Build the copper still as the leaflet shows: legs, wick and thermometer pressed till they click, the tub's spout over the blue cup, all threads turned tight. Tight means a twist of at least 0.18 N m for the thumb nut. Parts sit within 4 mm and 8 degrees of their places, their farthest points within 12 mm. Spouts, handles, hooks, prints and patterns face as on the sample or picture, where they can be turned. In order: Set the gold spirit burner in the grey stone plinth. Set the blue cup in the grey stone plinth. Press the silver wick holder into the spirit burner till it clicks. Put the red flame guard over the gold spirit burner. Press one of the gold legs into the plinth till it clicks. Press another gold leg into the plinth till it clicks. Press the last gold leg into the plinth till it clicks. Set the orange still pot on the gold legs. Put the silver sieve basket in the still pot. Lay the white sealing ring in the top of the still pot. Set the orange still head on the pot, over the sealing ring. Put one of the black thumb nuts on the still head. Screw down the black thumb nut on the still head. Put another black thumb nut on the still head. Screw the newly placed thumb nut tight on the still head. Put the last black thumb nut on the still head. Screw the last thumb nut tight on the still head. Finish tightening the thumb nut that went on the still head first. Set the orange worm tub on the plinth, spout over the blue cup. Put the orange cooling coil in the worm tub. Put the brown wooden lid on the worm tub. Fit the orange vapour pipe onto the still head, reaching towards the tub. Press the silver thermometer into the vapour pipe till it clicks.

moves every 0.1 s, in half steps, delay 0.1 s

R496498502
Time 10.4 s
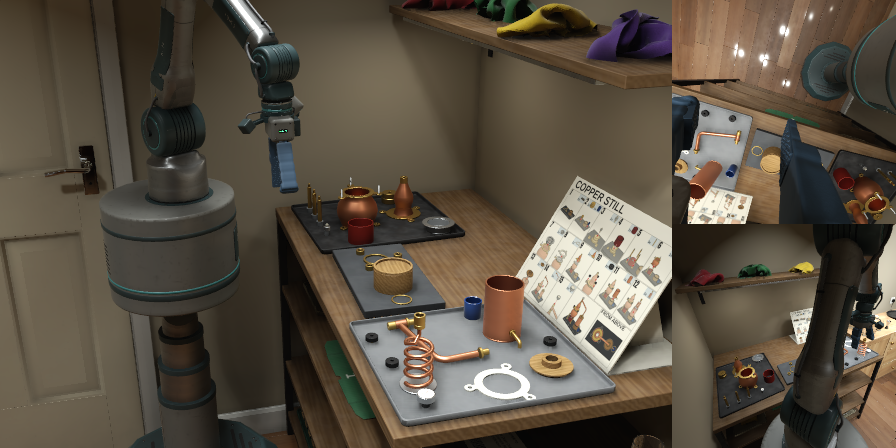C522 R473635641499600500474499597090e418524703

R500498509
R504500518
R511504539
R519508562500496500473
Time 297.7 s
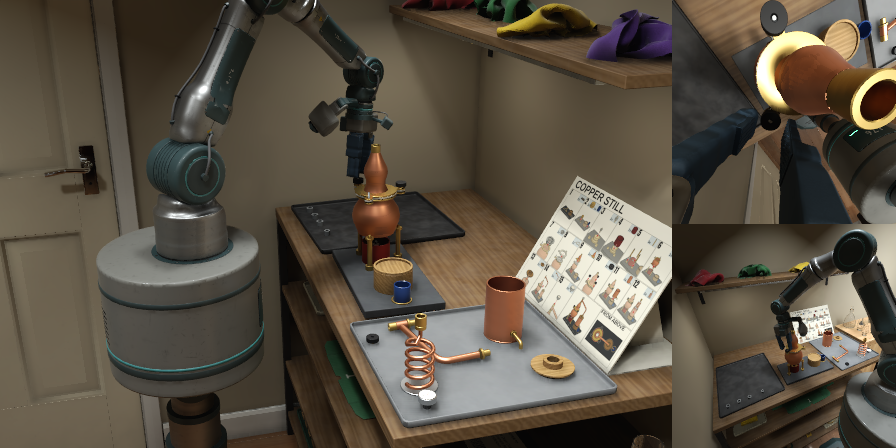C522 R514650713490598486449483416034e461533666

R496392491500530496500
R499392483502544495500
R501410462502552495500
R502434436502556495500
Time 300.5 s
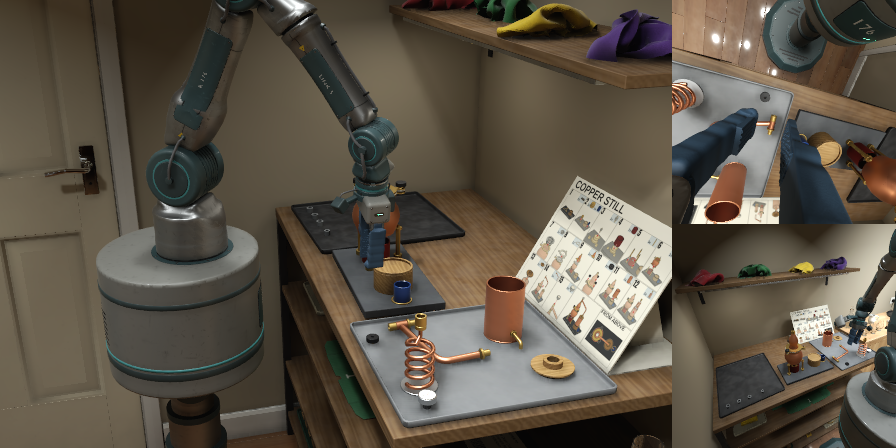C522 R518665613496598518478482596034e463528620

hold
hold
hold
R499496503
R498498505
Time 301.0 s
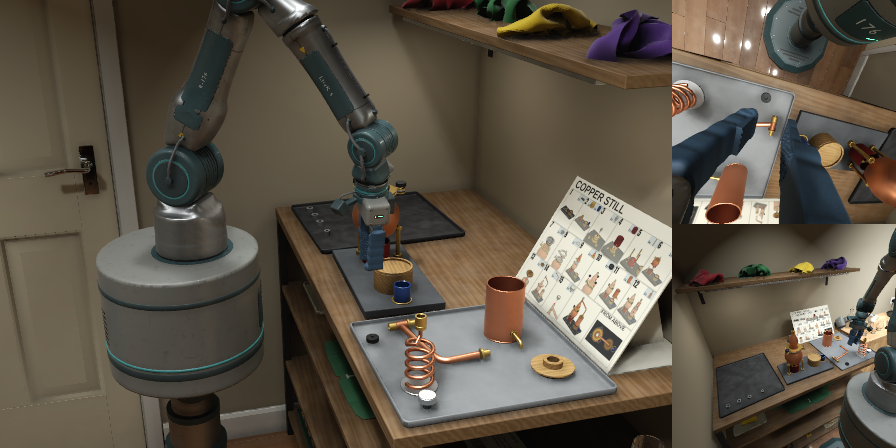C522 R518665613496598518478482596034e463528620

R498498505
hold
hold
hold
R496502502
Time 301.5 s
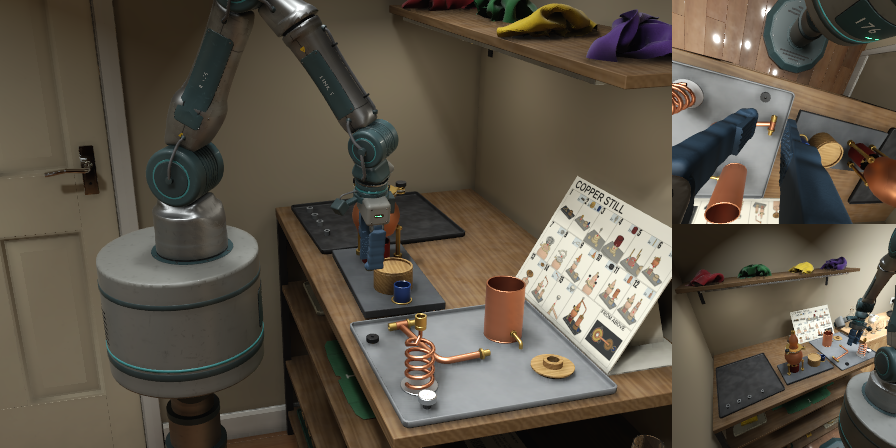C522 R519665613496598518478482596034e463528620

R496512502e503514501
R496526502e500530500
R498540501e503544501
R498550501e508548499
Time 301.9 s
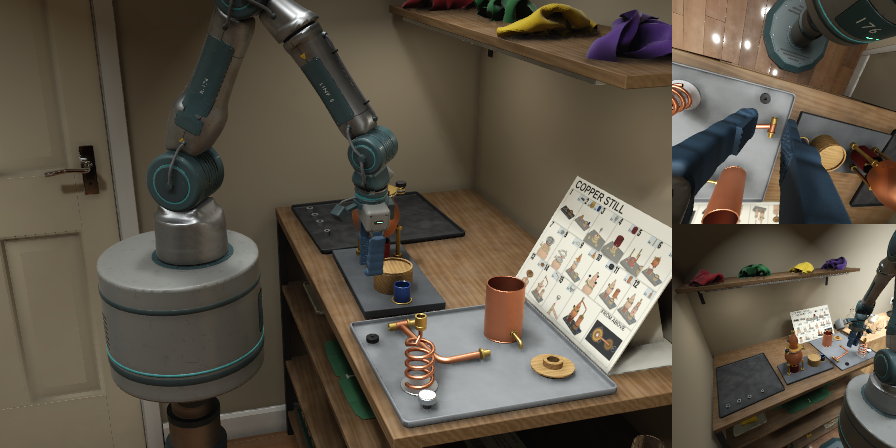C522 R518671613496598518478482596034e464533620

R498550501e510548498
R498544501e504544500
R498538501e501542502
R496540502e503544501
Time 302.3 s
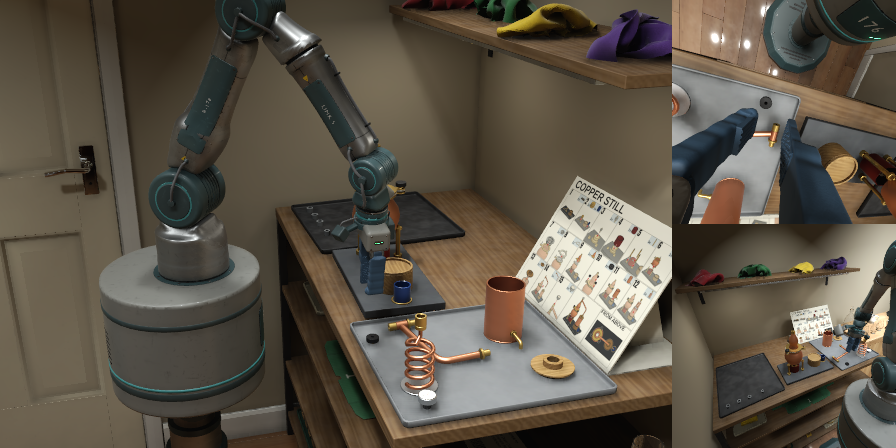C522 R519681613496598518478482596034e465543620

R497540503e503544501
R499540503e503544501
R498538501e500544500
R498540501e500544500
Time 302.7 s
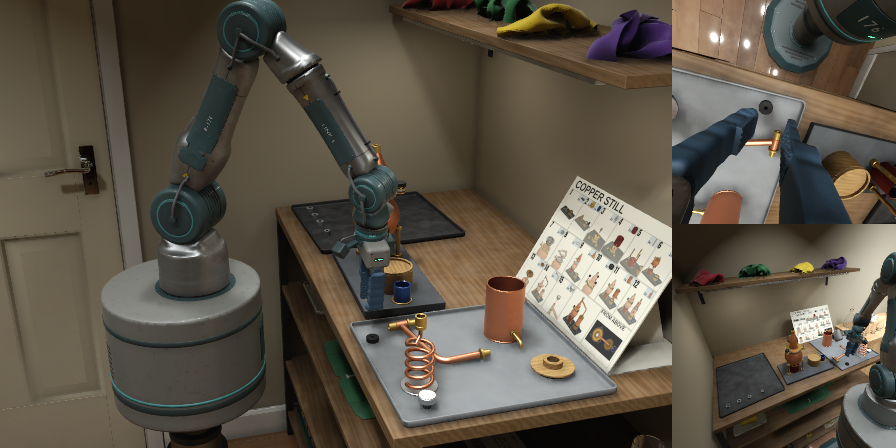C522 R519689613496598518478482596034e465550620

R496534502e496542502
R496522502e493534503
Re495518502
hold
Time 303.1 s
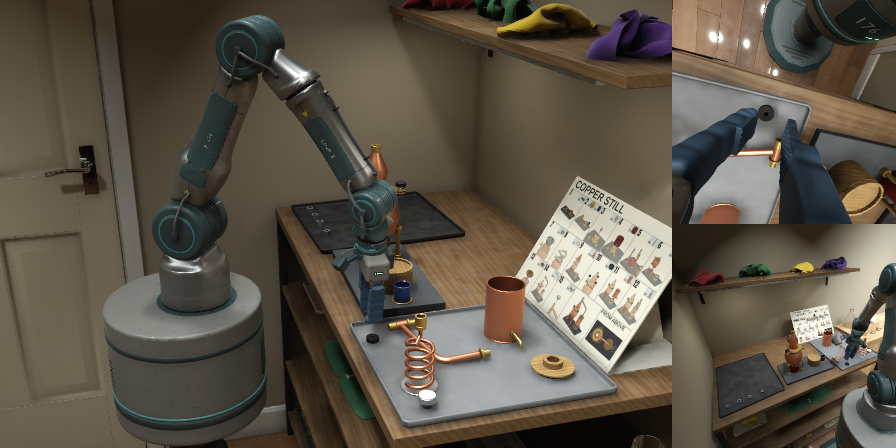C522 R518695613496598518477482596034e463558620

hold
hold
R498500501
R500500500
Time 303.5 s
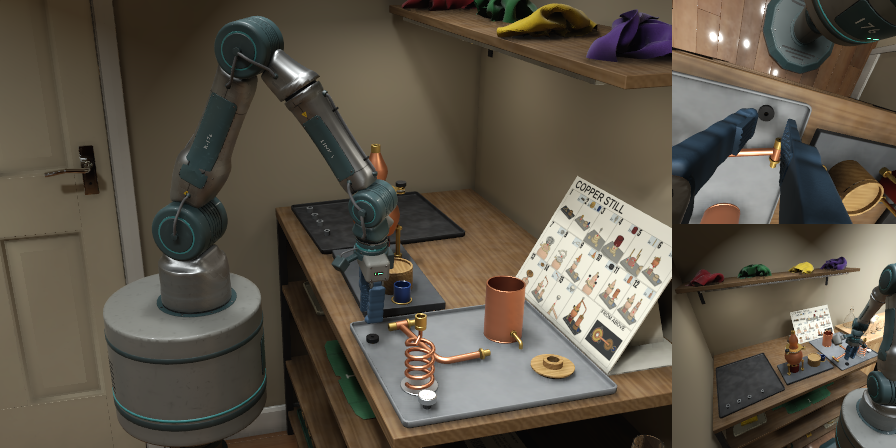C522 R518695613496598518477482596034e463558620

R502506499
R503516497500498500500
R503528497
R501534497
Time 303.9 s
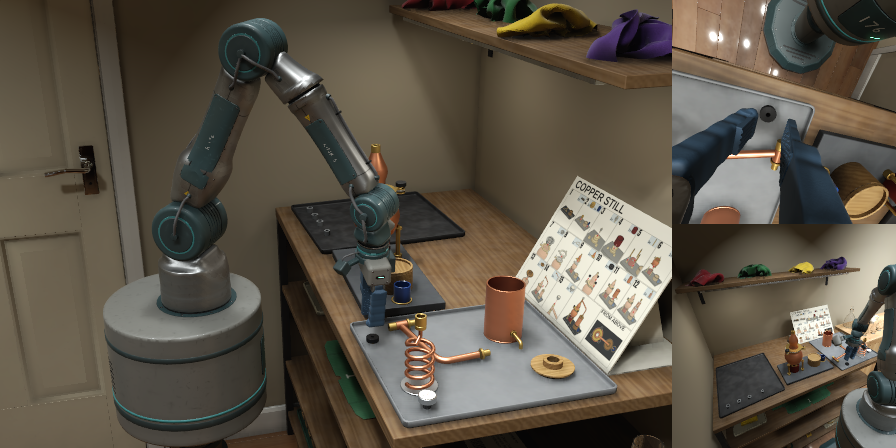C522 R519699612496598518477482596034e467560619

R500530500
R498518501
R496506502499498498500
hold
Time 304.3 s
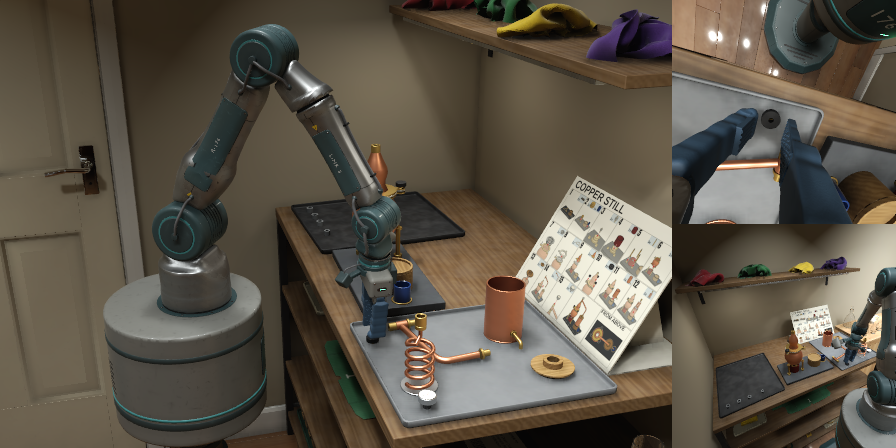C522 R520703612496598518476482595034e470562618

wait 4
R498498501
hold
hold
R497504503
R497514503498502501500
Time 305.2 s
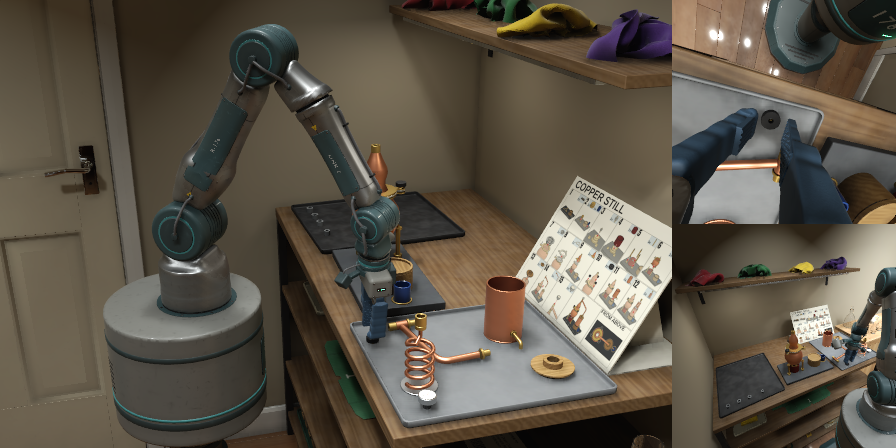C522 R520704612496598517476482595034e471562618

R497522503
R498526501
R497522499
R497514499
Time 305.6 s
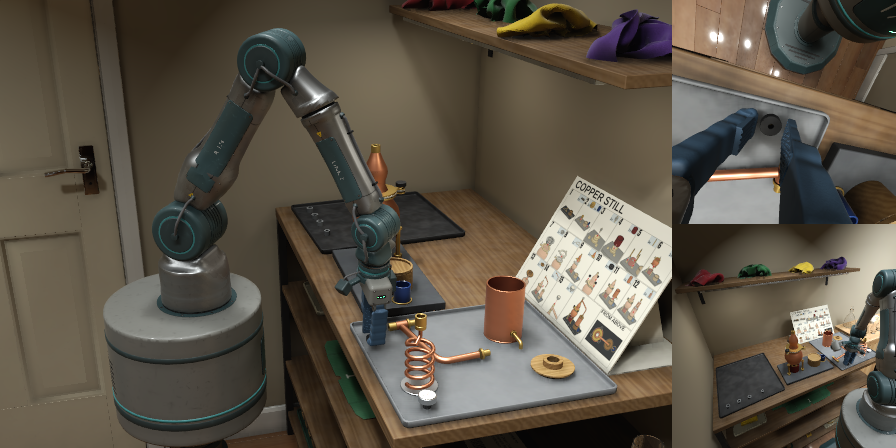C522 R520709612496598517477483596034e475564617

R498506501
R498500501
hold
R496496502500500500483
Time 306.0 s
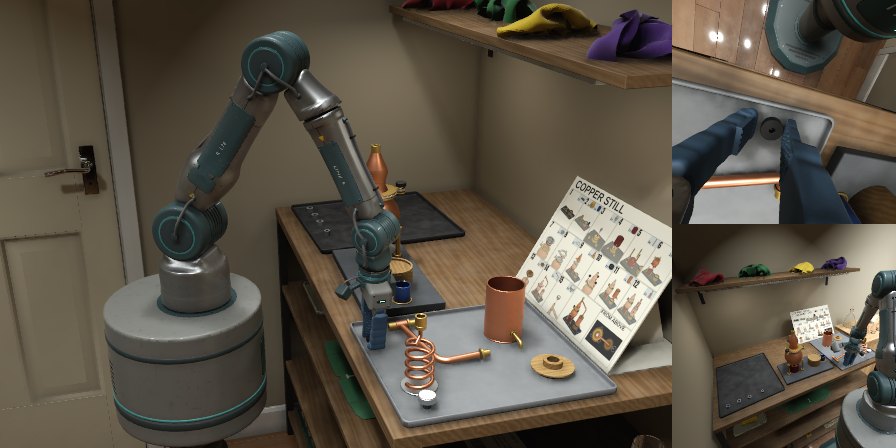C522 R520710612496598517477483596034e476565616

hold
R498498501
hold
hold
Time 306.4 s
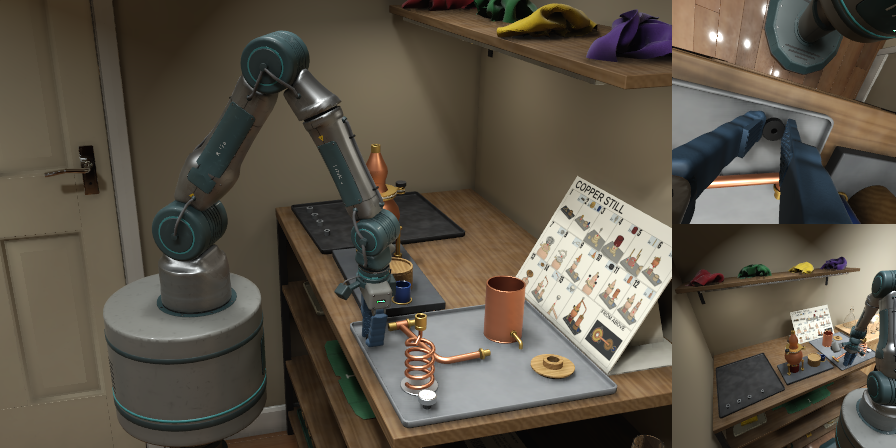C522 R519710612495598517477482596024e475565616

R498498501500500500491
hold
hold
R498490501
R498480501
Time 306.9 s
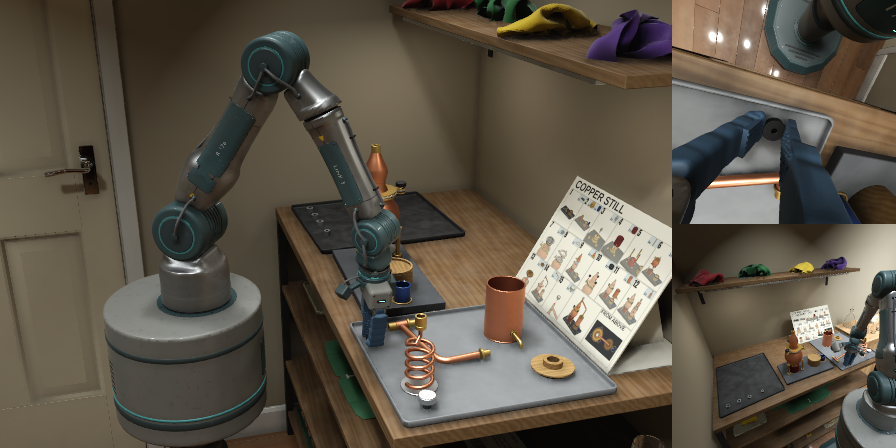C522 R519710612495598517477482596024e475564616

R497466503
R498452505
R499432513
R500416524
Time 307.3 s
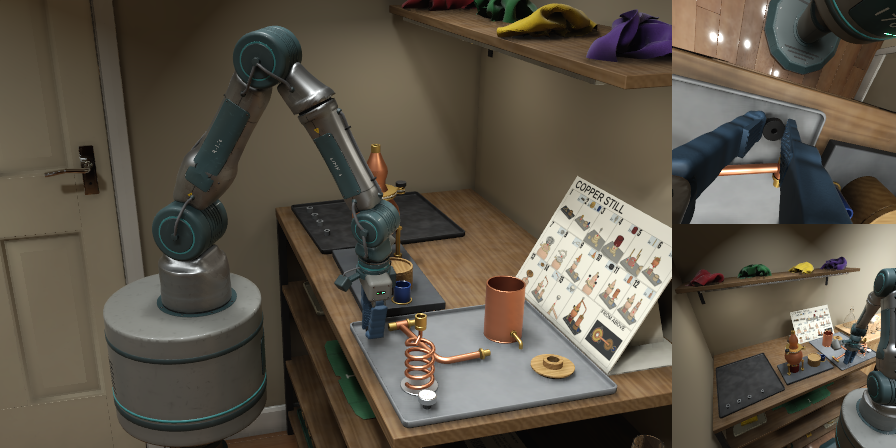C522 R519702613496598517477483596024e468560619

R501406541
R501406555
R502412567
R503418575
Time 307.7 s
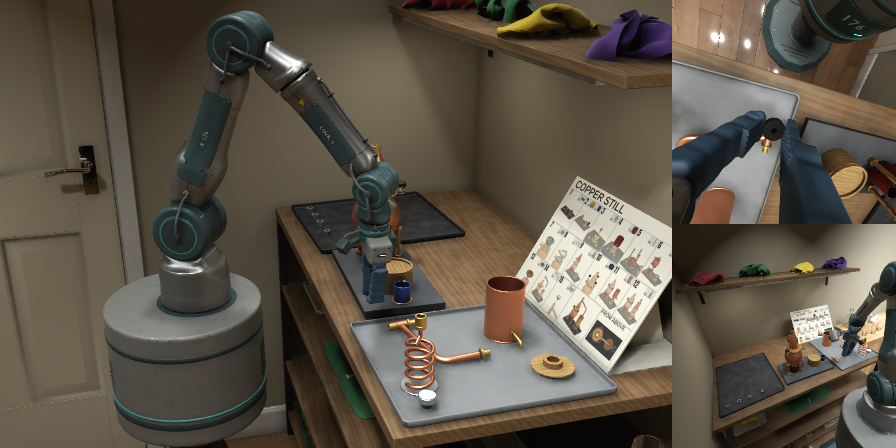C522 R520684622496599516477483596024e453554627

R505426583503500501500
R506432590
R505440594
R504444597503502501500
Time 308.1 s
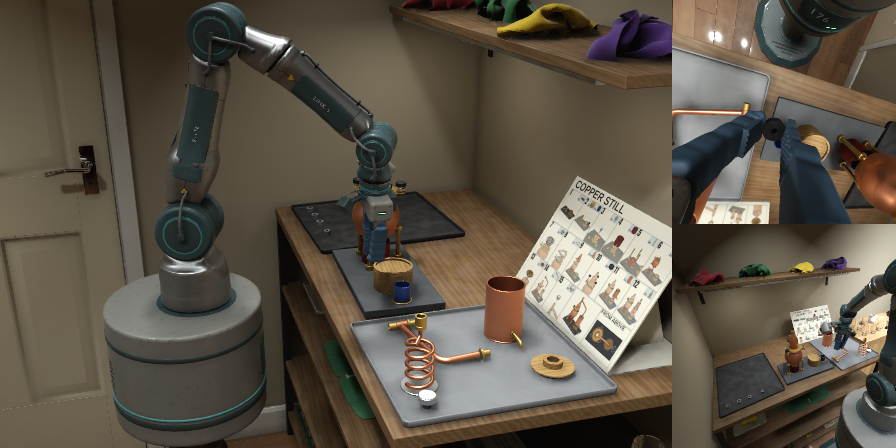C522 R521671636496599516477483596024e446552631

R505448599
R506450600
R507454602
R507454602
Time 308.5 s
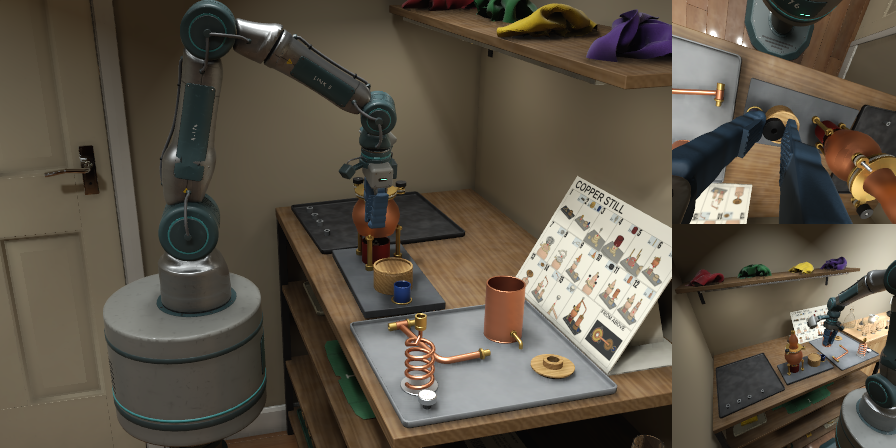C522 R523658659495599516478484596024e442552635

R507458602504502498500
R506460600
R506468592
R505476579503500501500
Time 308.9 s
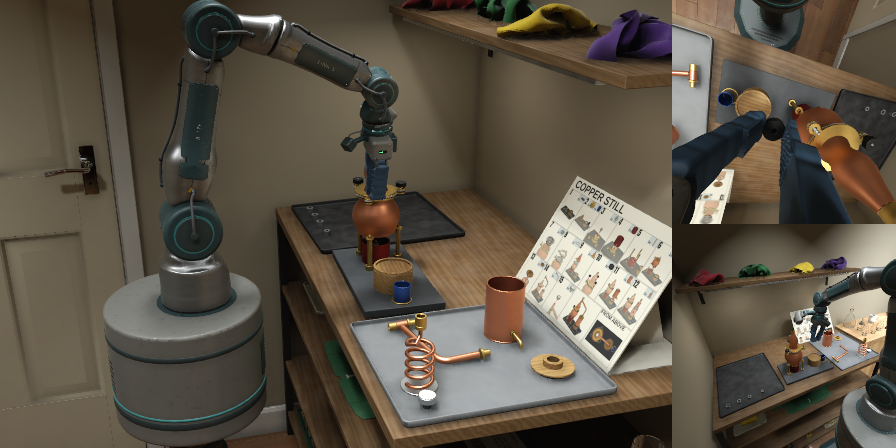C522 R524650679496599516479484596024e444552639

R505492559
R503504540
R500514520
R498514505
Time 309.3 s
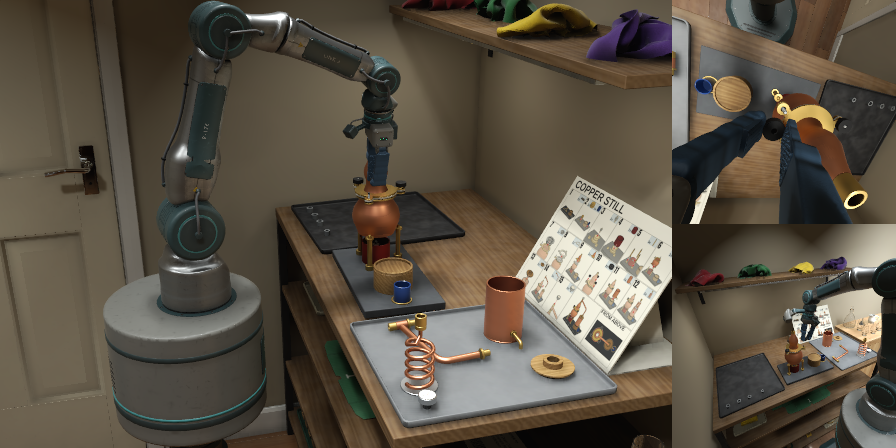C522 R525649691496599517479483596024e447553642

R497510499
hold
hold
hold
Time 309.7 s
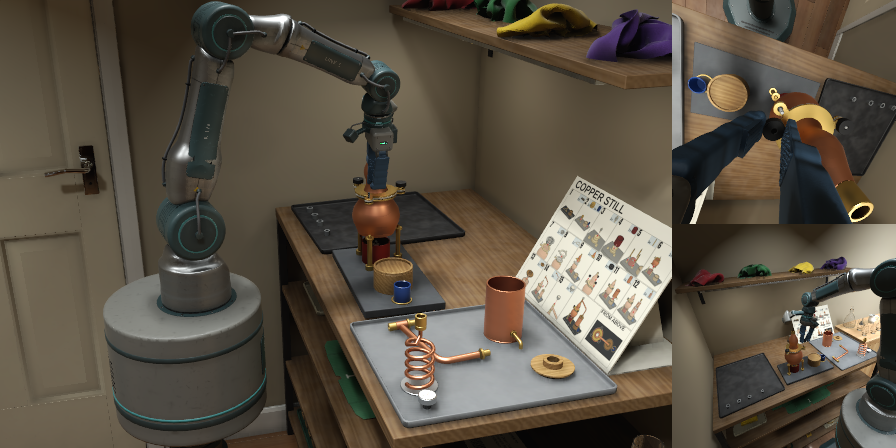C522 R525651691496598517479482596024e447553642

hold
hold
R498498496
R498498495
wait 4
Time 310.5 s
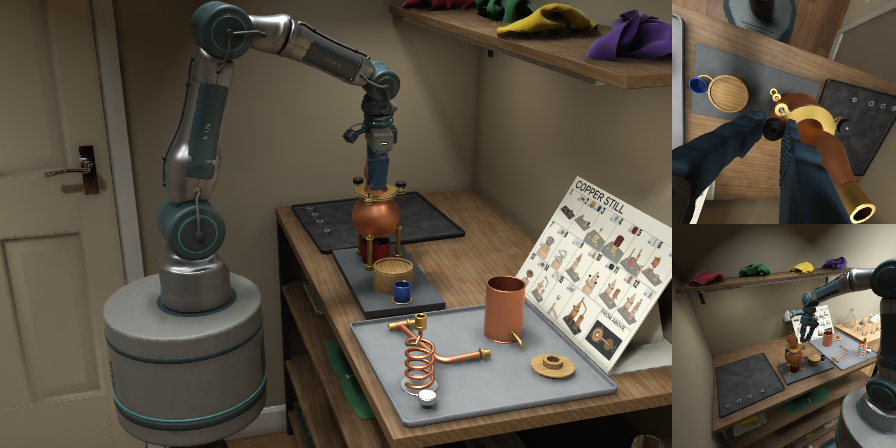C522 R525651690496598517479482596024e447553642

R499498498
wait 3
R496498500
R494500501
R493500503
R491502504
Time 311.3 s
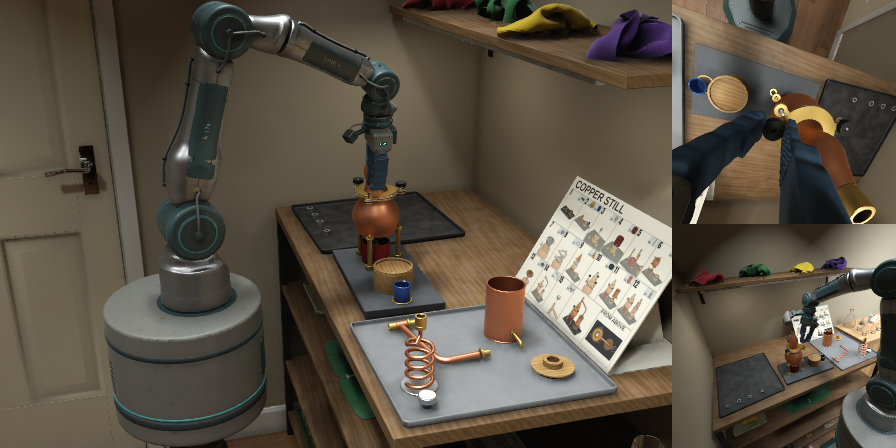C522 R525652691496598517479482596024e447553642

R489502505
R486502504502500499500
R488502503
R488502503
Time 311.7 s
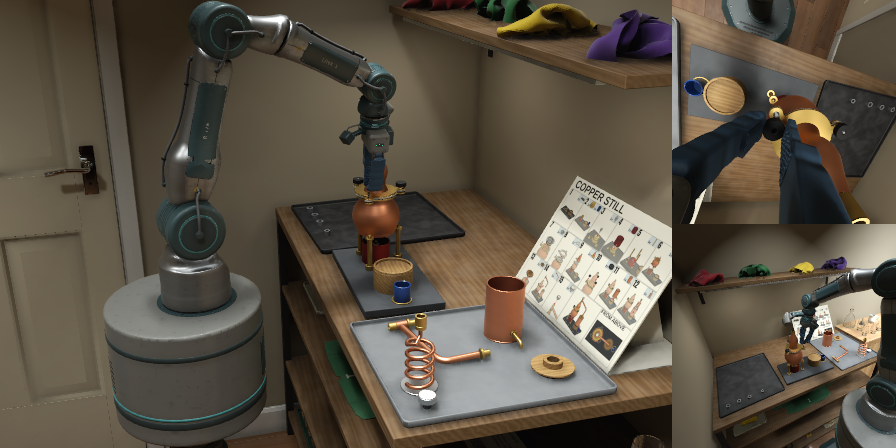C522 R523653692496598518479482596024e446553642

R489504505
R491504504
R494508501
R497508499
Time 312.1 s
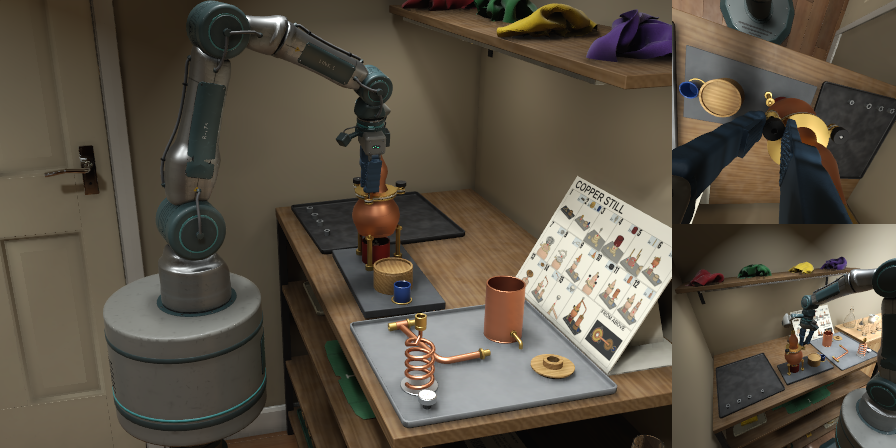C522 R521654693496598518479482596024e446553642

R499510498
R499510498
R499510498501500497500
R499510498
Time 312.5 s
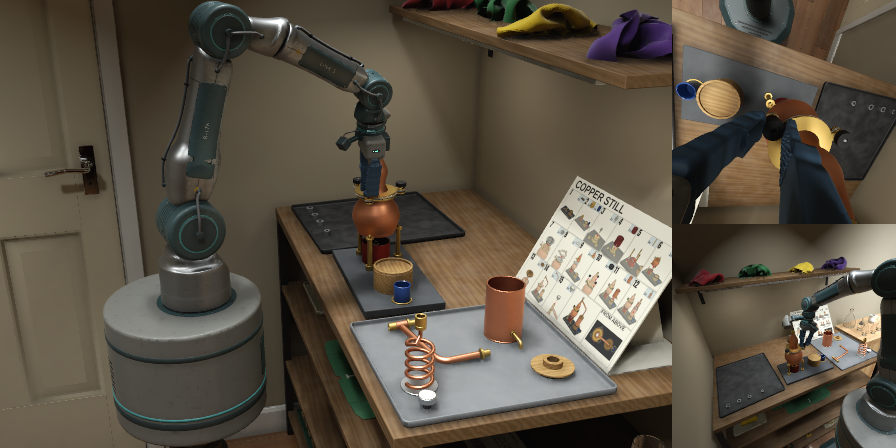C522 R521657693497598518479482596024e446553643

R497508499
R499498498
hold
hold
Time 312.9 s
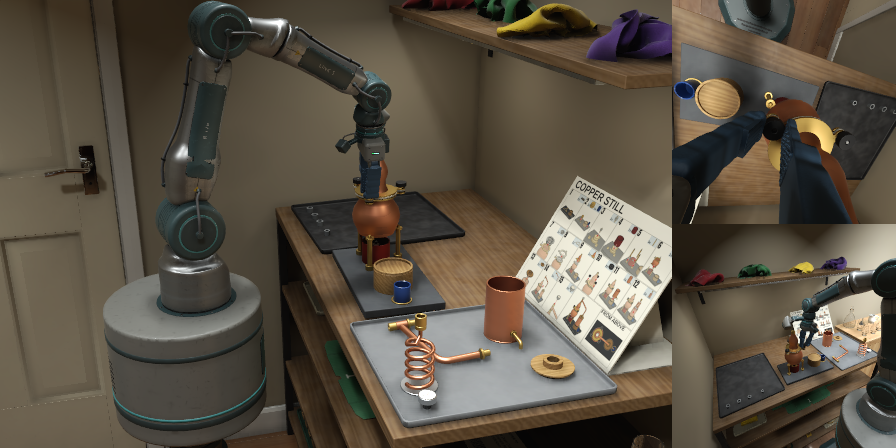C522 R521657693497598518479482596024e446553642

R497498499
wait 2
R502498499500524500500
R504498500500552500500
R508498499500578500500
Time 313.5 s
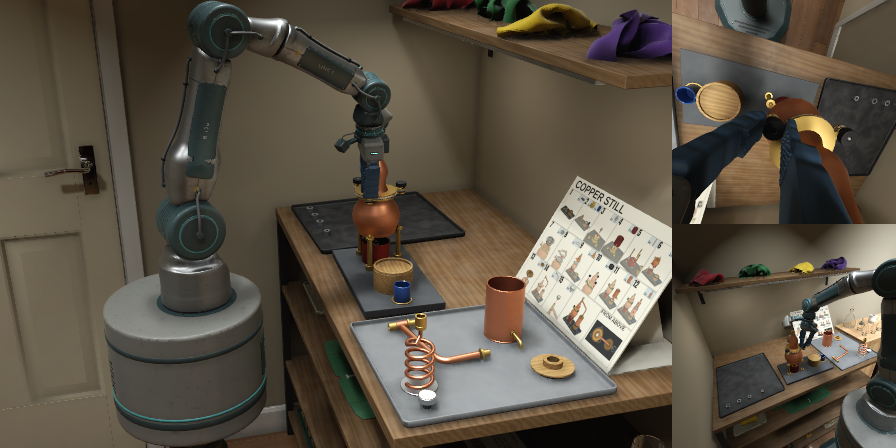C522 R522657693500598518496482598024e445553642

R510498498500592500500
R509498496501598502500
R510498493501600502500
R509498491500602500500
